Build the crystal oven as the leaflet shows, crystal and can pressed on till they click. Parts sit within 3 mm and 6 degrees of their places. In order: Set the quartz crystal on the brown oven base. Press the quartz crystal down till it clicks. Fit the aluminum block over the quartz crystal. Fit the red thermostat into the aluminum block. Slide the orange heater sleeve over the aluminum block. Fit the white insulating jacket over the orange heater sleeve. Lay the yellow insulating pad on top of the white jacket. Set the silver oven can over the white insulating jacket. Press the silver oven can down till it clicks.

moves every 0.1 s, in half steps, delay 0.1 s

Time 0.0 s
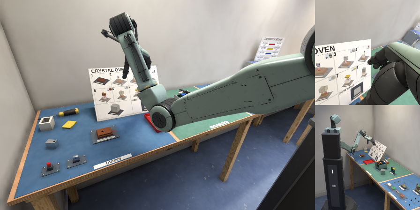C527 R471549435485596525553486583115t519487648i527625649m505626650r484626645e510565358

hold
Rm500498500
Ri497500500m500477498r500488501
Ri495500500m501448482r500451492
Ri493500499m502437455r502431465
Rm502456451r503443438
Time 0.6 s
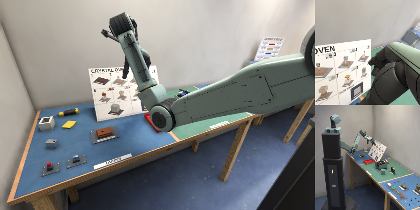C527 R471549435485596525553486583097t519487648i523624649m506583638r483589642e510565358

Rm502482467r504475447
Rm501496487
Rm500499493r500500492
Ri500501500m500500494
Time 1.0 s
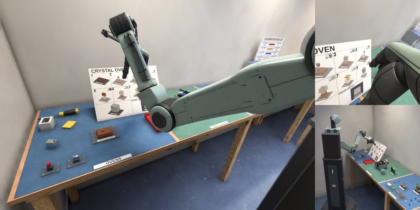C527 R471549435485596525553486583081t520487647i520621650m508553595r487548581e510565358

R496492494500494500500t500503501i500497500
R492480486502486498500t500507501i500493500
R485480474504476498500t500510501i500491500
R477492461506466496500t500510500i500491500
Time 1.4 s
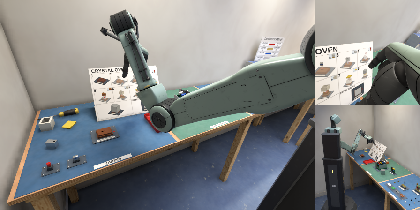C527 R470547433484595525547485587072t520493649i520615650m508553590r487548580e510565358

R473504451508458496500t500510500i500491500
R470512447508454496500t500510500i500490500
R470516445508452494500t500511500i500489500
R468520445510450494500t500511500i500489500
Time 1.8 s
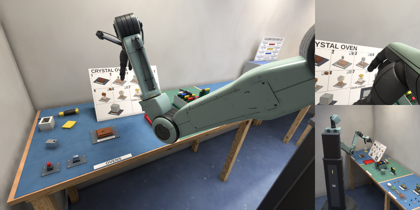C527 R463548423479595525516478596053t520506649i520602650m508553590r487548580e513572351

R468524445510450494500t500511500i500489500
R468526445510450494500t500510500i500495500
R468528447510450494500t500509500i500495500
R468530447510452494500t500510499i501487498m500500498r500500498
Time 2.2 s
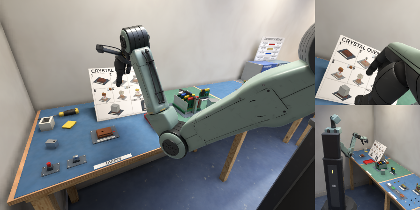C527 R456553410475594524477470593034t520519649i520591650m508553590r487548580e519580344

R468530445510452492500t500499500i500499500m500500501r499500500
R468532445510452492500t500499500i499502500m500500501r500500501
R468534447510452492500t500499500r500500501
R468534449510452492500
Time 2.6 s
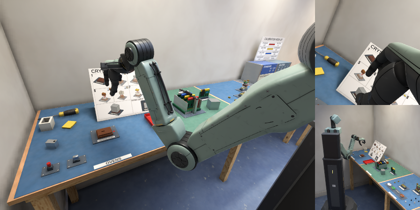C527 R449560398472593522444465575029t520522649i520588650m508552590r486548580e526587339

R468536449508452492500
R468538449508452490500
R468538449510452490500
R468540449510454488500
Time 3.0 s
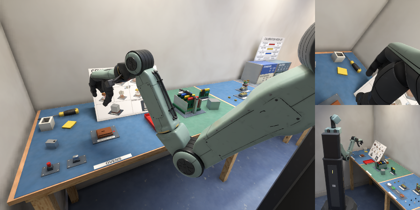C527 R441568386472594520418466547028t520523648i519588650m508552590r487548580e530590335

R468542447510454486500
R466542447510454488500
R467542451510454486500
R467544451510454484500
